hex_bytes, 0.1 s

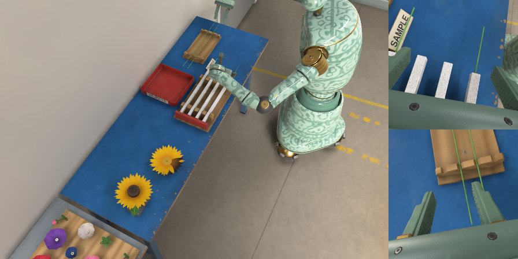R 100 1522 1813, -31 75 -58, -88 0 47, 50. L 110 1530 1390, 25 69 68, 91 6 -40, 110. Base. Camera 1621, -3 84 55, 100 4 0

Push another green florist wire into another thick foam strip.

7E981B7E88008008008C1800800800800800800000800800800
